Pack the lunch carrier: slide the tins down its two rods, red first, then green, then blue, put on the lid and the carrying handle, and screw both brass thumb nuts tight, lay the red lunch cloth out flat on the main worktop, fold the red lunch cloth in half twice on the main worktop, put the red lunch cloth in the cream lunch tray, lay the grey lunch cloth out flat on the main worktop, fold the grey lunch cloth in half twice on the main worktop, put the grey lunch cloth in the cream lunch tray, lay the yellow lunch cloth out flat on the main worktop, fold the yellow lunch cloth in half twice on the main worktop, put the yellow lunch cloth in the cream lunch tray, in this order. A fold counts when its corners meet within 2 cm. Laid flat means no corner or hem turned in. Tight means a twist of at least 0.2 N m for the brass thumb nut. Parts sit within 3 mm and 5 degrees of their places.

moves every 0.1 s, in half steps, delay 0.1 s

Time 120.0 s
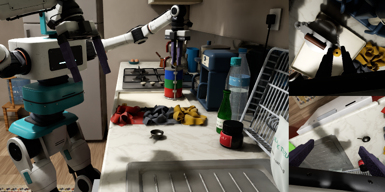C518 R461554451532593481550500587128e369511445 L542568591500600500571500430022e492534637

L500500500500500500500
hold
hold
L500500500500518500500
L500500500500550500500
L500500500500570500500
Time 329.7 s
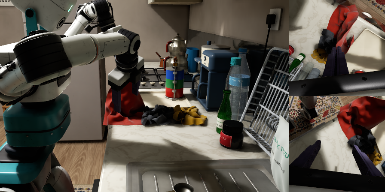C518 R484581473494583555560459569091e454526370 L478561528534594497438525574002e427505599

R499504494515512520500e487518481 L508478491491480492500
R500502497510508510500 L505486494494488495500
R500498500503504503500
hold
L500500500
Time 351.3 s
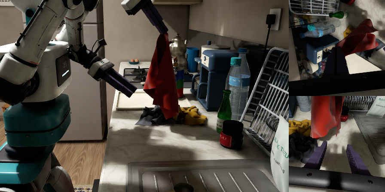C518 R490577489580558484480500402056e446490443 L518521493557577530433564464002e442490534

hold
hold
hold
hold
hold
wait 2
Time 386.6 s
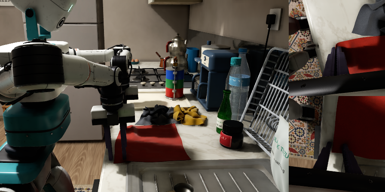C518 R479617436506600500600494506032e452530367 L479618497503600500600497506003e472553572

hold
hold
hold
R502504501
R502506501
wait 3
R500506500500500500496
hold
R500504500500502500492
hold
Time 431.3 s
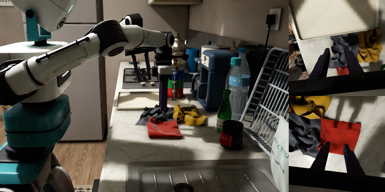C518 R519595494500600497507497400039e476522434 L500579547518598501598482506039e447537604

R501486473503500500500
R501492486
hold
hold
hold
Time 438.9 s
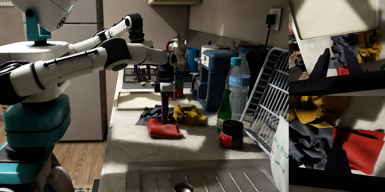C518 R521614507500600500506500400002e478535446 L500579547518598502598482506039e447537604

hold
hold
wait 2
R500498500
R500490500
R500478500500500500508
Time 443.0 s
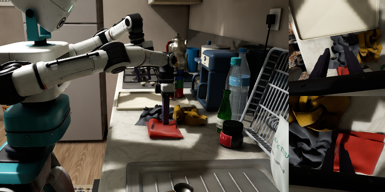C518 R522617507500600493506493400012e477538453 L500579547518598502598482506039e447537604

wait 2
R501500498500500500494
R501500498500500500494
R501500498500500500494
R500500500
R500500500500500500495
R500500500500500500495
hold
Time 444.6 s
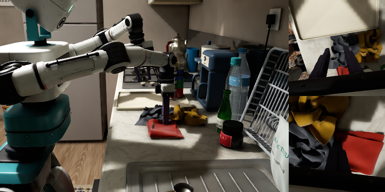C518 R523617507500600493506493400002e477538453 L500579547518598502598482506039e447537604

R499500489
R499500492
R499500492
R499500492
R500500490
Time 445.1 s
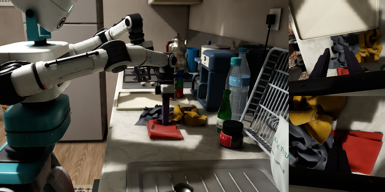C518 R522617504500600493506493400002e478537449 L500579547518598502598482506039e447537604

R499500489
R498500490
R499500492
R500500490
hold
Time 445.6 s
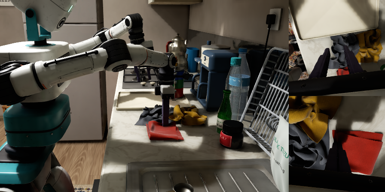C518 R522617502501600493506493400002e478536446 L500579547518598502598482506039e447537604

hold
hold
R500496500507500501500e501490483
R502492501514500501511e502484466
R503492503513500500500
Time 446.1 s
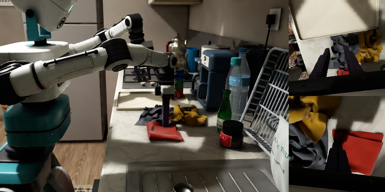C518 R522616501500600495506495400002e479534444 L500579547518598501598482506039e447537604

R502496507
R501498508
R501500508
R501500508
R502502510
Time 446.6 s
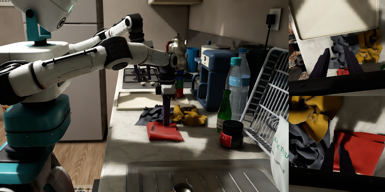C518 R523615502500600500506500400013e479534442 L500579547518598502598482506039e447537604

R504502511
R504502511
R504502511
R502502510
R501506506
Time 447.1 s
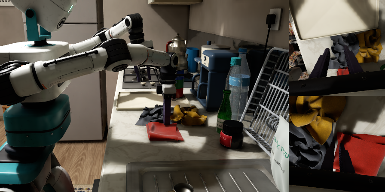C518 R524616505500600500506500400013e478535446 L500579547518598502598482506039e447537604

R502510501
R501510498
R500506500
R500504500
hold
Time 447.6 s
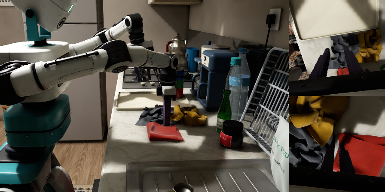C518 R524617506500600500506500400013e479537447 L500579547518598502598482506039e447537604

hold
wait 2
R500500500
R500492500
R500478500500500500507
R501460496
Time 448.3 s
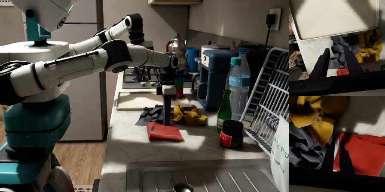C518 R524616506500600500506500400013e478536447 L500579547518598502598482506039e447537604

R500446487500500500517
R498444468
R495444449500500500527
R494448438
R492454437 L500500500
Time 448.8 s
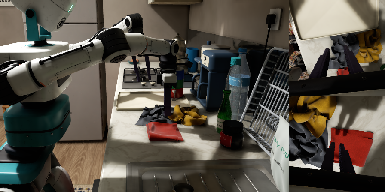C518 R523602497501600500506500400013e478528439 L500579547518598501598482506039e447537604

R493464442500500503500
R497476453
R499488473
hold
R500500500
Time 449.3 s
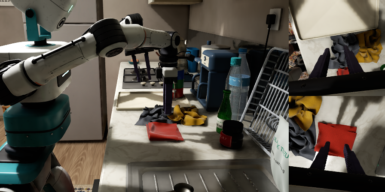C518 R522595486500600501506501400040e476521426 L500579547518598502598482506039e447537604

hold
hold
R491502508497500500503
R482504519494500501509
R473506530491500498500
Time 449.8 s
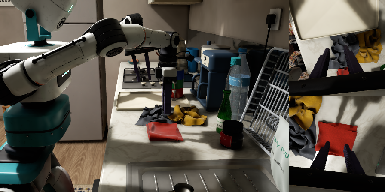C518 R521595487500600499506499400040e476521426 L500579547518598502598482506039e447537604

R468510533491500498515
R465514533490500500500
R468518530487500500521
R473520527487500500500
R478524524490500500519
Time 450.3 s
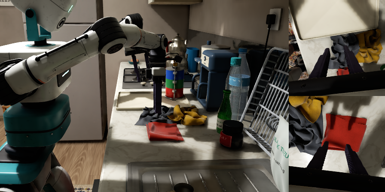C518 R512599495501599489506489401059e475520437 L500579547518598502598482506039e447537604

R482526519490500500500
R487526513490500500503
R494528508493500499500
R497530503496500499500
R499536502497500500500
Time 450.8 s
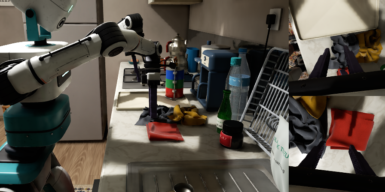C518 R509606499501598480506480402070e474524446 L500579547518598502598482506039e447537604

R500540500e502514510
R500536500
R498526499
R500514497
R499504494
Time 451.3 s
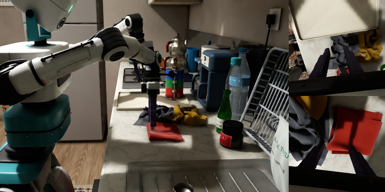C518 R508615499501598479506479402070e475528448 L500579547518598502598482506039e447537604

R499500492
R498498490
R498500490
R498500490
R497500487
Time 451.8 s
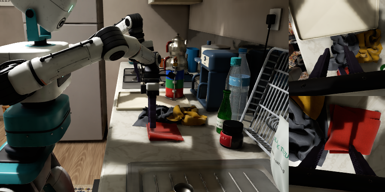C518 R508615497501598480506480402070e476527446 L500579547518598502598482506039e447537604

R496500486
R496500486
R497500487
R496500489
R498500490
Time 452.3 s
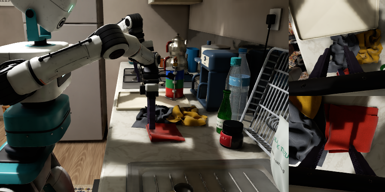C518 R507615493501598480506480402070e476525443 L500579547518598501598482506039e447537604

R499500494
hold
hold
R499490502
R499478504500500500497
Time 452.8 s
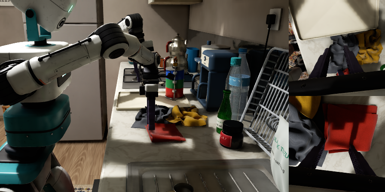C518 R507615492501598480506480402070e476525441 L500579547518598502598482506039e447537604

R500468503
R502462501503500500500
R506462499507500501500
R509466495510500500500
R516468490512500502500
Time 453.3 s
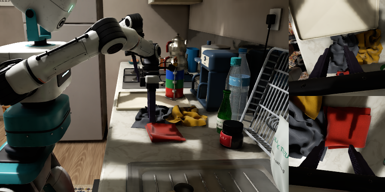C518 R507605493501599483506483402067e475521439 L500579547518598502598482506039e447537604

R523470488512500502496
R529472483510500500500
R533474478510500500500
R539476475512500502500
R541480472512500502497
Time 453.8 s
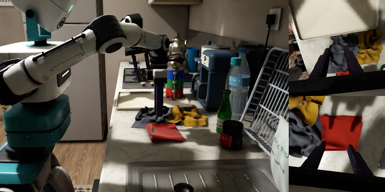C518 R515598488500600494506494400063e475519430 L500579547518598501598482506039e447537604

R537486473508500499500
R528492481506500499500
R515496491503500500500
hold
R500500500
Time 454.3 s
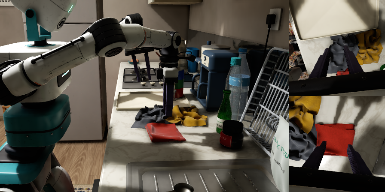C518 R522595483500600500506500400060e476521424 L500579547518598502598482506039e447537604

hold
hold
R499496489 L501502486
R498492477500498497497 L503502471499500502500
R497488462500494497500 L505504455500500503500
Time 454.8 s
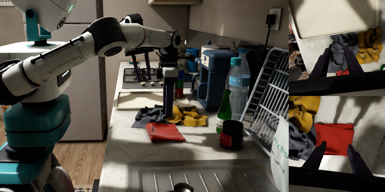C518 R522594482500600500506500400060e476520423 L500579545517598501598483506039e448537603

R495484452500492497500 L506506445500500503500
R496482448500494497500 L504510441500500503500
R496482448500494497500 L504512441
R495484449500494497500e481484454 L505512443499500502500
R493484448500492497496 L506514445499500504500
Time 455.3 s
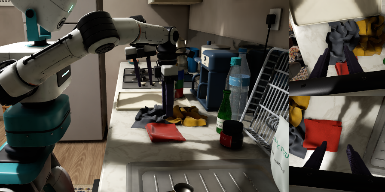C518 R521590468504600500513500401057e473517410 L502581530515599502599485506039e457535594

R494484447500492497500 L504516447
R496486448498494499500 L504516447e523494462
R496486448498494499500 L504516447499500502500
R493486448500494497497 L505516450
R493486448500492497500 L505518450499500502500
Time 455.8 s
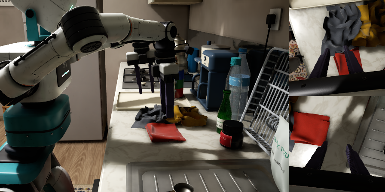C518 R520586454507600500519499402050e467515398 L503586515512599501599488506039e465534582

R494488447500492497500 L505520450500500503500
R494488447498488496500 L505522453499500504500
R492488447498484496500 L504522454
R488488449497480495500 L505524455499500502500
R485488449497480495500e467502458 L504528457
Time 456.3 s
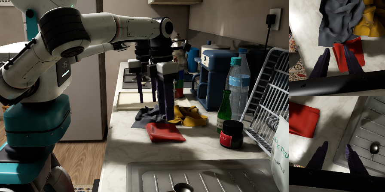C518 R518582439511599501531497405050e460515385 L504591502509600501599491506039e470536571

R483490448497480495500e464502458 L504530457500500503500
R480490448497480497500 L504530457
R479492447497480497500 L503534458499502502500
R479490450497480495500 L502536463497500503500
R482492459498484496500 L504528470e506508474
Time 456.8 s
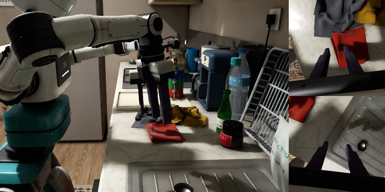C518 R513579425516599501548493413050e450518372 L505600490506600501600493506039e474540560

R487496471498490499500 L502520478
R494498485498494499500 L502510488500502500500
L500504497
hold
hold
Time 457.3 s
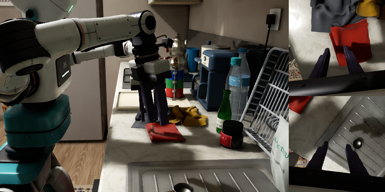C518 R510578420518598501555491417050e445521366 L506604486505600501600495505039e475542556

hold
L503506500500496500500
L503514500500494500503
L503522500499492502500
L504526498499490502500
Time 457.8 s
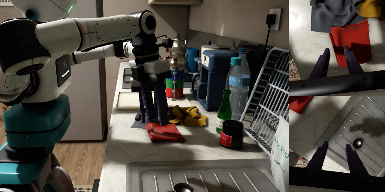C518 R510578420518598501554491417050e445521367 L506606486505600501599495508039e475543556

L504530498500490500500
L503530497500490500500
L501530498
L500530500500498500500
L500524500
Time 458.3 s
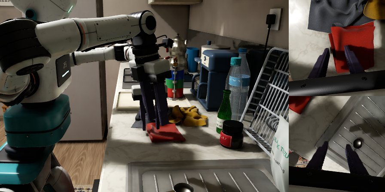C518 R510578420518598501554491417050e445521367 L507614486504600501599495516042e476547555

L500516500
hold
L499504502
hold
L500500500
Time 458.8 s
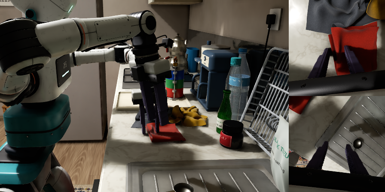C518 R510578420518598501554491417050e445521367 L507617486505600501599495516042e476549555

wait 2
L500502500
L500506500
L500508500
L500510500
L502512501
L502512501
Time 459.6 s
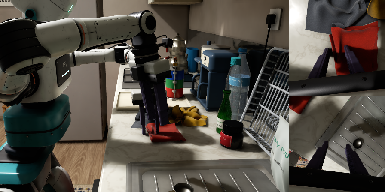C518 R510578420518598501554491417050e445521367 L507618486505600501599495516042e476550555

L500512500500500503495
L500510500
hold
hold
L497510500499500502494
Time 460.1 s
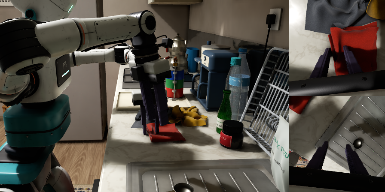C518 R510578420518598501554491417050e445521367 L507618486505600501599495516037e476550555

hold
L497510500500500503500
hold
L497510500500500503493
hold
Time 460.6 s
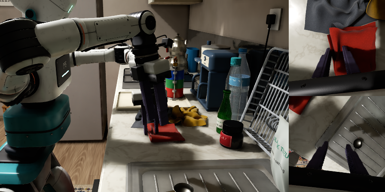C518 R510578420518598501554491417050e445521367 L507618486506600501598494517032e476550555

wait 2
L496508502500500503494
hold
L499510502
hold
L499510502500500503493
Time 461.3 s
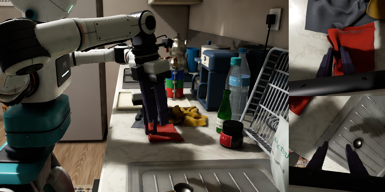C518 R510578420518598501554491417050e445521367 L507618486505600501598495516021e476550555

hold
hold
hold
L499510502502500501492
L499510502502500501492
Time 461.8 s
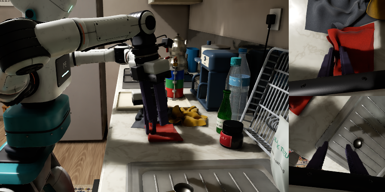C518 R510578420518598501554491417050e445521367 L507618486505600501598495517011e476550555

L499512502500500503495
L499512502500500503495
L499510502500500500495
hold
L499514504500500503500
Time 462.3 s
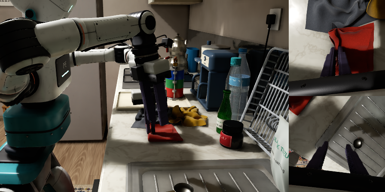C518 R510578420518598501554491417050e445521367 L507617486506600500598494516008e476550555

L499512504
hold
hold
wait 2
L503500503
L506486502
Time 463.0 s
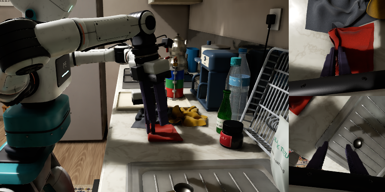C518 R510578420518598501554491417050e445521367 L507617486505600500599495516008e476550556

L512470502502500504500
L514454499
L515446497500500503500
L520446498
L521446499500500503500
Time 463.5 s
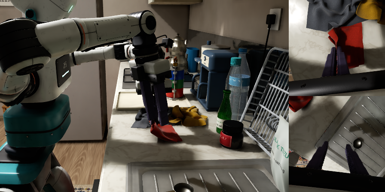C518 R510578420518598501554491417050e445521367 L510606486502600501599498516004e476546553

L524446499500500503500
L521446499500500503500e496468476
L517448501500500503500
L511452506502496501500
L504456511500494500500
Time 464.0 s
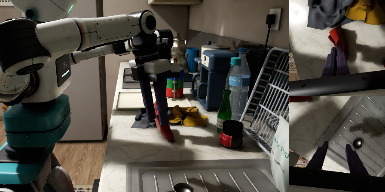C518 R510578420518598501554491417050e445521367 L516592486499600501599501517004e475538547

L496454520500492500500
L488454534500488500500
L482458542500486500500
L479466548500486500500e487468548
L481476549500486500500e482464550
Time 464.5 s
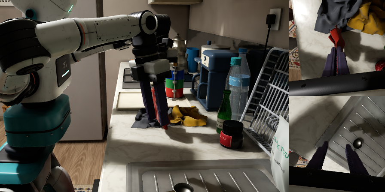C518 R510578420518598501554491417050e445521367 L513580494499600501596500527004e474533552

L481486549500486500500e484480551
L482496547502484501500e487496548
L482500547502480501500e488500547
L482500547500478503500e486500546
L482498550499478502500
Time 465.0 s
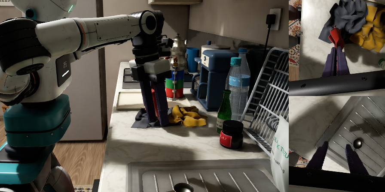C518 R510578420518598501554491417050e445521366 L508577507500600501591500542004e469528566

L484500551500480500500
L482500550502480501500
L481500552502480501500
L483498553500480500500
L484498554500478500500
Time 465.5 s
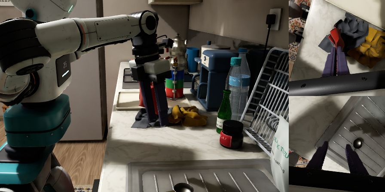C518 R510578420518598501554491417050e445521366 L503577521500600501581500559004e464529580

L484498554502478501500
L483500556502480501500e470500543
L483500556500480500500e468500543
L483500556500478500500e467504540
L485500557502478501500e467504538
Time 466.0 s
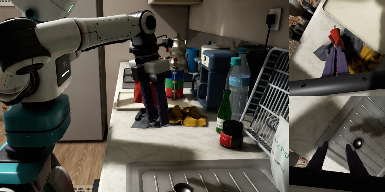C518 R510578420518598501554491417050e445521366 L499577537500600501567500574004e456530592

L485498557502480501500e468506536
R500500500 L485498557500480500500
L486500555500480500500
L486500555500478500500
L486498555502478501500
